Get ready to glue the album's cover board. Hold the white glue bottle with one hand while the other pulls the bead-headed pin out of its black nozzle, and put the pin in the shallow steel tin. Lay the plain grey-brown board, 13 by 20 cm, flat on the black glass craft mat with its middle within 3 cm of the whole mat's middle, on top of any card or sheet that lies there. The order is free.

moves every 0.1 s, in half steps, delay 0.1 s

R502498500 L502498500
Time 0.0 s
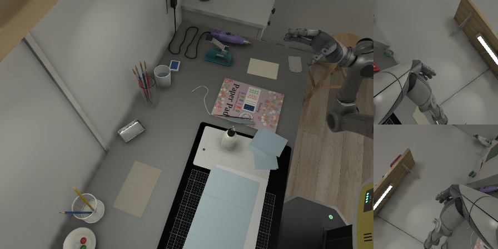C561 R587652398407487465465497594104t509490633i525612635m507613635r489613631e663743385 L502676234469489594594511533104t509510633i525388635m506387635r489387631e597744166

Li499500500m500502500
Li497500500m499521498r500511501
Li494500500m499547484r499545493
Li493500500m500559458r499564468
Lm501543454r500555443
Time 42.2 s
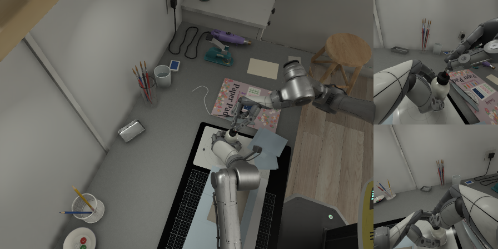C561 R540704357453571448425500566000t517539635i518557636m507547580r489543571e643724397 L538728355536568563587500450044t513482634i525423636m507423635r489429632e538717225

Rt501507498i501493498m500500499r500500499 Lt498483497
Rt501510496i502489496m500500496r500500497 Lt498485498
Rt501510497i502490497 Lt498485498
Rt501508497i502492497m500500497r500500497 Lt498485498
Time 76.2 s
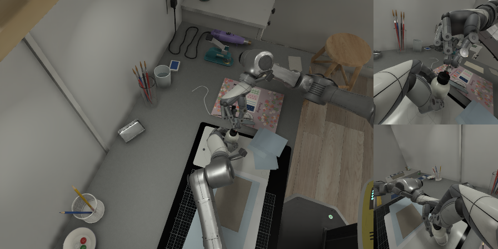C561 R540704356514571430402500480000t517541634i518555635m507547577r489544569e629715402 L539729356558568544560501420042t513481634i525424636m507423635r489429631e532707227

Rt501510497i501493498m500500497r500500497 Lt499469492
Rt501510497m500500497r500500497 Lt499470492r500503499
Lt499470492
Rt501510497m500500497r500501497 Lt499469492
Lt499469492
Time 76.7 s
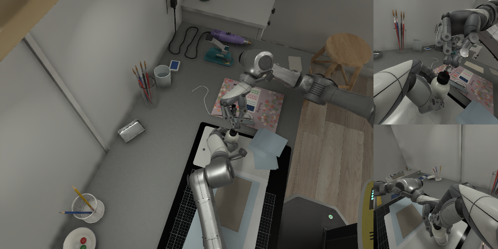C561 R540704356514571430402500480000t517542634i518557636m507547572r489544563e629715402 L539729356558568544560500420042t513481634i525424636m507423635r489429631e532707227

Rt501509497i502491497m500500497r500501497 Lt499469492
Rt501509497m500500497r500501497 Lt499469492i498515496
Lt499469492
Lt499469492
Rt501509498m500501499r500501499 Lt499469492
Lt499469492
Lt499469492
Lt499469492
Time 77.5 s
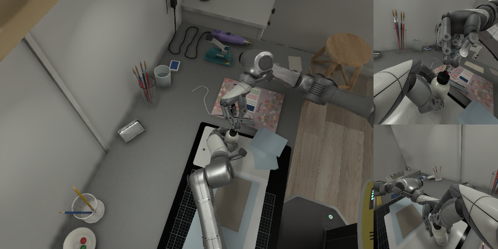C561 R540704356514571430402500480000t517543634i519557636m507548568r489546560e629715402 L539729356558568544560500420042t513481634i525423636m506423635r489429631e532707227

Lt499469492
Lt499469492
R502496498 Lt499469492
R502494498 Lt499469492
Lt499469492
R502492498 Lt499469492
R502490498 Lt498469492
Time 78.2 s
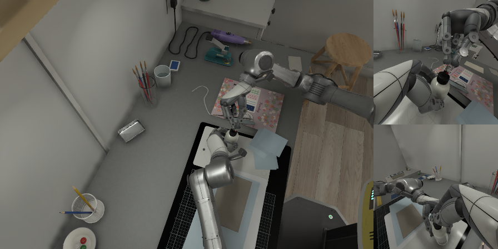C561 R540704356514571430402500480000t517543634i519557636m507548568r489546560e629715402 L539729356558568544560500420042t513481634i525423636m506423635r489429631e532707227

R500488500 Lt498469492
R500490500t500506498i500491497m500501499 Lt499469492i498516496
R500492500t500506498 Lt499469492
Rt500505498i501492497 Lt498469492
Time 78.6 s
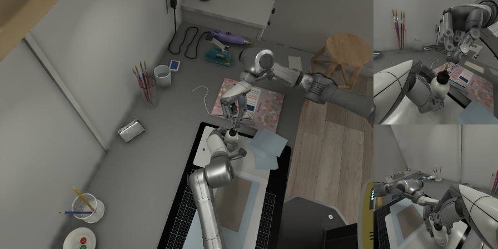C561 R540702356514571430402500480000t518545634i518555635m507549568r489546560e629714402 L538729356558568544560500420042t513481634i524423636m506423635r489429631e532707227

Rt501507498i502491497m500500501 Lt498469492
R502498498t501508497m500500501 Lt498469492
Rt501509497 Lt498469492
Rt501508497i501492497 Lt498469492
Rt500502499i500499499m500499503r500499503 Lt498469492
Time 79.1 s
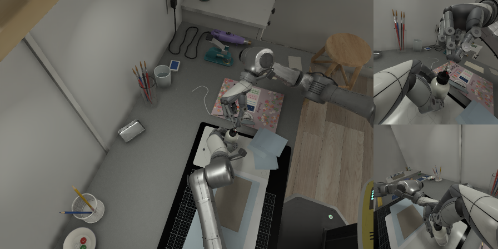C561 R540701356514571430402500480000t517543634i519554635m507549568r489546560e629713402 L538729356558568544560500420042t513481634i524423636m506423635r489429631e532707227

Rt499492500i498513502m500498508r500499507 Lt498469492
Rt498487500i497518501m500500508r500498510 Lt498469492
Rm500500507r500498508 Lt498469492
Rt499493500i498514499m500500505 Lt498469492
Ri500505499 Lt498469492
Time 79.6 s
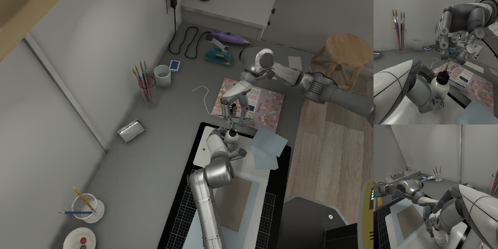C561 R540701356514571430402500480012t515531634i517569636m507548578r489544570e629713402 L538729356558568544560500420042t513481634i524423636m506423635r489429631e532707227

Ri500501499 Lt498469492
Lt498469492
Lt498469492
Lt498469492
Lt498469492
Lt498469492
Lt498469492
R501500496 Lt498469492i499516496
R501510494 Lt498469492
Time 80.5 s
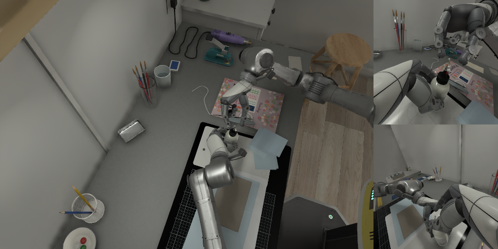C561 R540701356514571430402500480013t515530634i517571635m507547580r489543571e629714402 L538729356558568544560500420042t513481634i524423636m506423635r489429631e532707227

R501520490e498514488 Lt498469492
R501524490e498516486 Lt498469492
R501524492e500514488 Lt498469492
R501524496 Lt498469492
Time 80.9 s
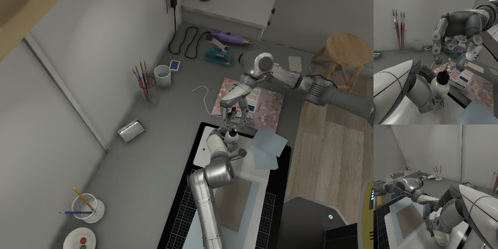C561 R540706355514571430402500480013t515530634i517571635m507547580r489543571e630717400 L538729356558568544560500420042t513481634i525423636m506423635r489429631e532707227

R501520496 Lt498469492m500512496
Lt498469492
Lt498469492
R502498498 Lt498469492
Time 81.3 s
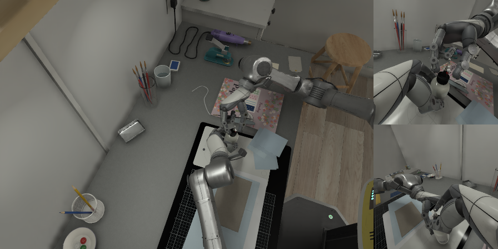C561 R540709355514571430402500480013t515530634i517571635m507547580r489543571e631718399 L538729356558568544560500420042t513481634i525423636m507423635r489429631e532707227

Lt498469492
Lt498469492
Lt498469492
Lt498469492
Lt498469492
Rt501503500i500499500 Lt498469492
R500498498t501505500i500496500 Lt498469492
R498496500t501505500 Lt498469492
Rt501504500i500496500 Lt498469492
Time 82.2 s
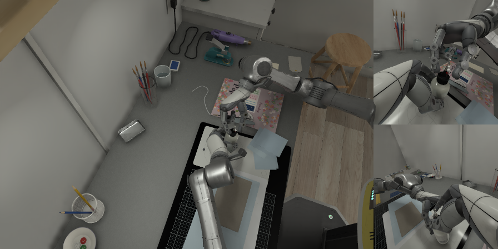C561 R540709355514571430402500480009t516533634i517569635m507547580r489543571e630718399 L538729356558568544560500420042t513481634i525423636m507423635r489429631e532707227

Rt501504500i500496500 Lt498469492
Rt501504500i500496500 Lt498469492
Rt500499500i500496500 Lt498469492
Ri501496500 Lt498469492
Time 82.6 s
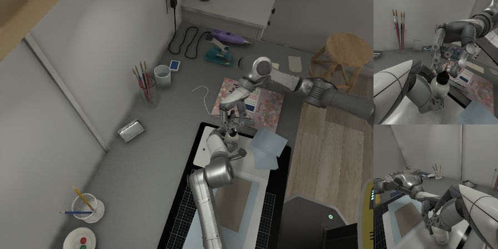C561 R539709355514571430402500480003t516537635i517565635m507547580r489543571e630718399 L538729356558568544560500420042t513481634i525424636m507423635r489429631e532707227

Ri501496500 Lt498469492
Ri501496500 Lt498469492
Ri500496500 Lt498469492
Ri500496500 Lt498470492
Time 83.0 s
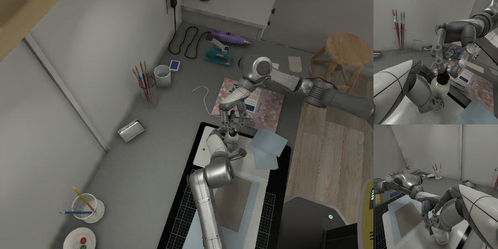C561 R539709355514571430402500480003t516534634i518560635m507547580r489543571e630718399 L538729356558568544560500420042t513481634i525424636m507423635r489429631e532707227

Ri500496500 Lt498470492
Rt500505499i500497499 Lt498469492
Rt501510498i501493497m500500497r500501498 Lt498469492
Rt501513497i501491496r500500497 Lt498469492
